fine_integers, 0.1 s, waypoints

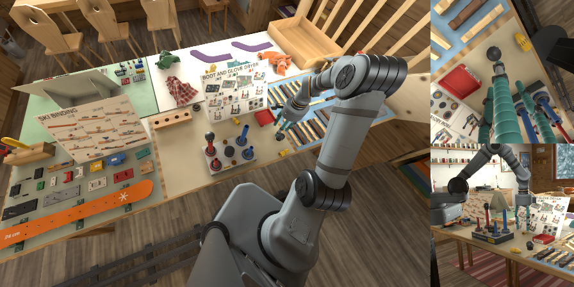R 543 165 130, -1 0 -100, -46 -89 1, 64. Base. Camera -10 205 828, 35 25 -90, 58 -81 0
54300,16500,12963,30468,-7377,-125,6389,0,0,0

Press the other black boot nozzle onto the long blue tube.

57203,13688,9373,30571,-7276,17,6390,-9,2,1
